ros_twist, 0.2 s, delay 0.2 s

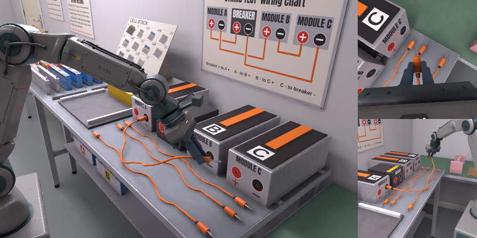R 583 -279 1012, 42 -40 -82, -67 -74 1, 17. Camera 210 -850 1451, 42 80 -43, 88 -47 0

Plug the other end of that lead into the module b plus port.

twist: {linear: {x: -0.012, y: 0.177, z: 0.017}, angular: {x: 0.00, y: 0.01, z: 0.68}}
gripper: {position: 0.000}
